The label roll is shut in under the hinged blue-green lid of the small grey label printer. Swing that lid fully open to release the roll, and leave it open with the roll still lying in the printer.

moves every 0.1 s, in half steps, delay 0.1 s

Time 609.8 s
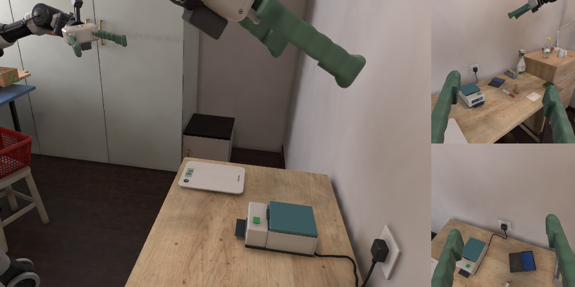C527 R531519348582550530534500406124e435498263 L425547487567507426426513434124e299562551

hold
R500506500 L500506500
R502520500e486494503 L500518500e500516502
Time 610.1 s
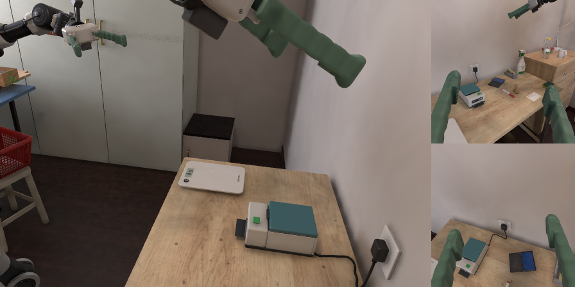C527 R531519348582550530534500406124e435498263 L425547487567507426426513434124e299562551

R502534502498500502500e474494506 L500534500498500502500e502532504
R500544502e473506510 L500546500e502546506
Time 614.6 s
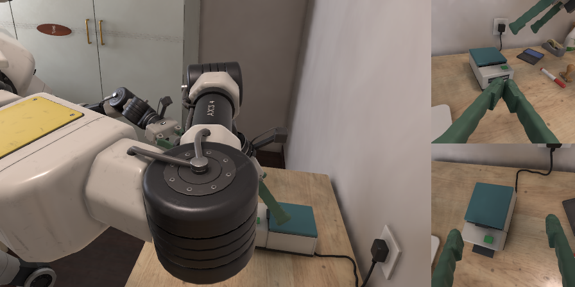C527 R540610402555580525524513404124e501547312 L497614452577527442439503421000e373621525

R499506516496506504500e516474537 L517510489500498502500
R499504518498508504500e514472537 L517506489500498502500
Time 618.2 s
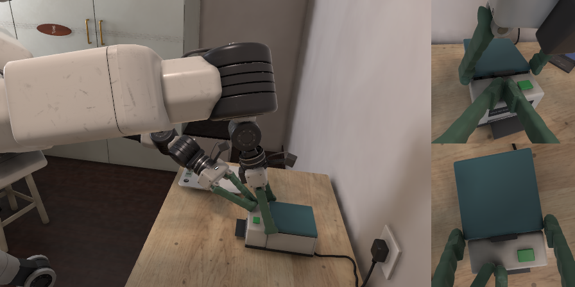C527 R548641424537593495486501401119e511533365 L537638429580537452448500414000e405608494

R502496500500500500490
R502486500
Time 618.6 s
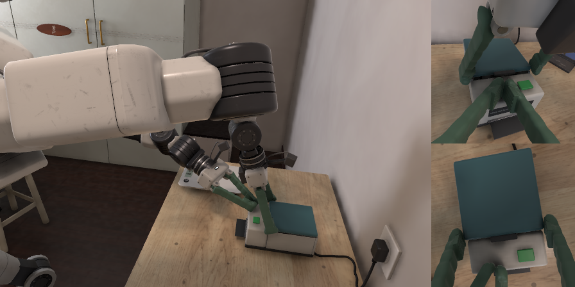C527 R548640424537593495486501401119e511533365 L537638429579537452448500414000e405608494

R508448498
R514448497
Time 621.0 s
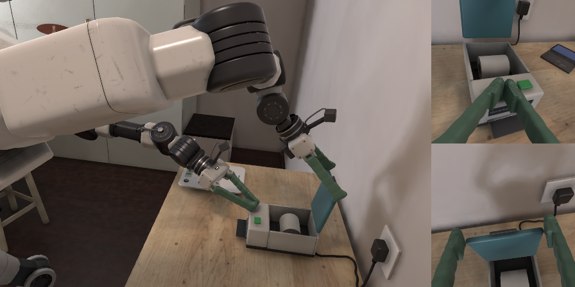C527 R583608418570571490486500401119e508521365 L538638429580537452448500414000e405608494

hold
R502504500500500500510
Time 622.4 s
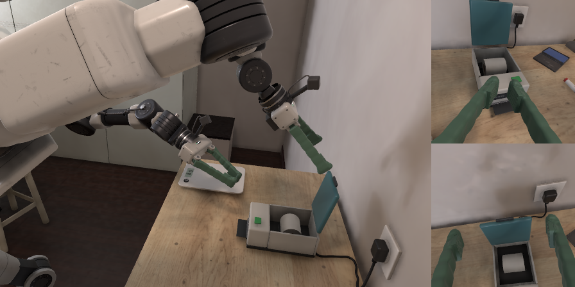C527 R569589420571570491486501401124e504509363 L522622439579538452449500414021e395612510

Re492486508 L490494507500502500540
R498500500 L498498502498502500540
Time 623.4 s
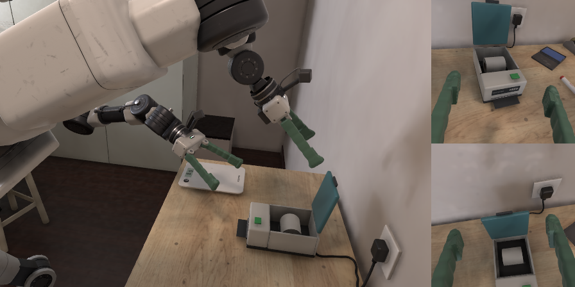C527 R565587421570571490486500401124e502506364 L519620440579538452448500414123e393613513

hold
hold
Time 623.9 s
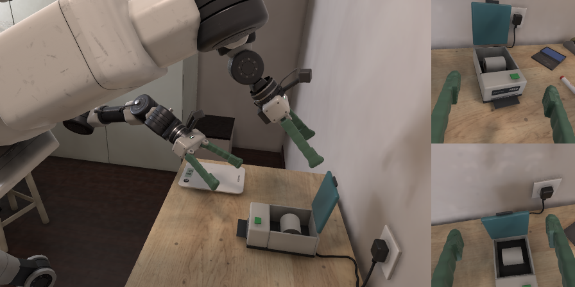C527 R565587421570571490486500401124e502506364 L519620440579538452448500414123e393613513

done
